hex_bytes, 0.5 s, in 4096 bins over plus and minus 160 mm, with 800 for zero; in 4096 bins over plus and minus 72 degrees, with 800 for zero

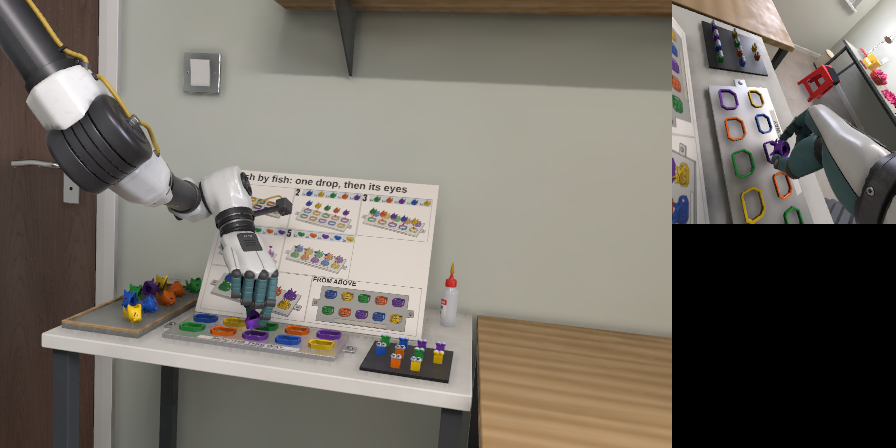R -110 291 975, 0 100 1, 54 1 -84, 13, tips 15 27 124, 16 64 125, 7 45 63, -10 43 56, -22 42 51. Base. Camera 336, 1 13 99, 100 -6 0

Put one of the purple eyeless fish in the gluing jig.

7F28148658AB76576DFE8800800800800800800800800800800800800800800800800800800
